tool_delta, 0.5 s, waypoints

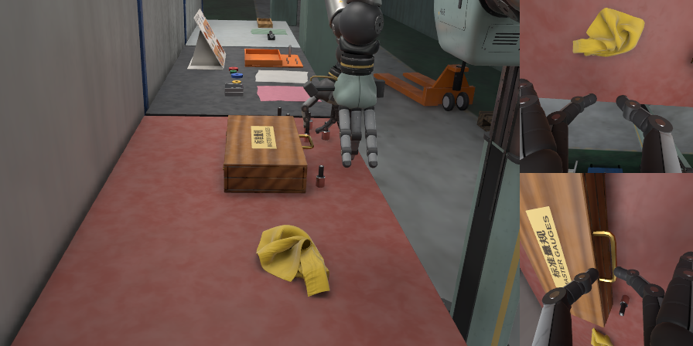R 171 489 1499, -38 93 -1, 93 38 3, 21, tips 0 -20 145, 23 101 131, 0 18 147, -23 101 131. L 180 353 955, 0 100 0, -2 0 100, 28, tips 0 24 145, 23 -101 131, 0 -22 147, -23 -101 131. Base. Camera 611, 1 40 92, 100 -2 0

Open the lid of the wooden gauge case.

R503514541500499501499t500500500i500502498m500500500r500502498 L500500500500500500499t500500500i500498498m500500500r500498498 B500500500
